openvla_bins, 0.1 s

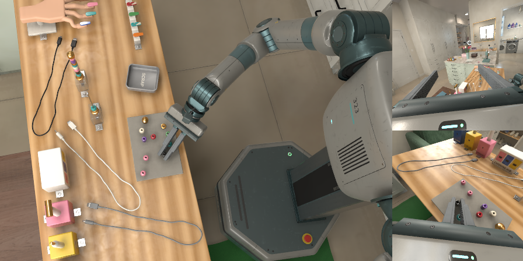R -104 78 1328, -51 74 43, -78 -61 13, 14. L -97 316 766, -70 -67 23, 71 -65 28, 128. Base. Camera 2115, 9 -31 -95

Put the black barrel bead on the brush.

128 127 126 128 128 129 0 128 128 128 128 128 128 255 128 128 128
